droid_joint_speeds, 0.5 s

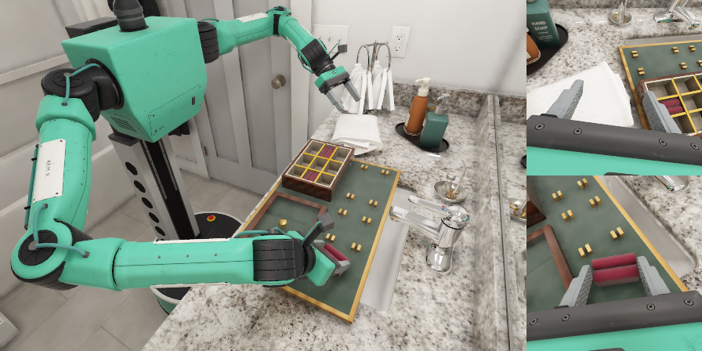R joints 63 44 -68 78 -74 52 -51, 731 -193 55, 28 70 -65, 93 -37 0, 62. L joints 88 78 -95 125 -128 41 44, 598 325 169, 74 -27 -62, -34 -94 0, 82. Torso joints 679. Base. Camera 822 -574 599, -43 65 -63, 86 50 -7

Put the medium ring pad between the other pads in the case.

[0.10, 0.03, 0.00, 0.09, -0.03, 0.05, 0.16, 0.52, 0.00, 0.00, 0.00, 0.00, 0.00, 0.00, 0.00, 0.25, 0.000, 0.000, 0.000, 0.000]
